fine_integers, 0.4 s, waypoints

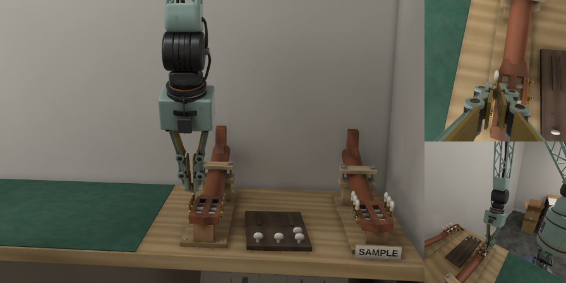R 447 462 136, 0 34 -94, 100 0 0, 8. Camera 632 -880 513, -10 97 -20, 99 10 1
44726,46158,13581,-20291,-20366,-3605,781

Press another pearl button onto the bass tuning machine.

44727,46161,12981,-20288,-20315,-3620,5
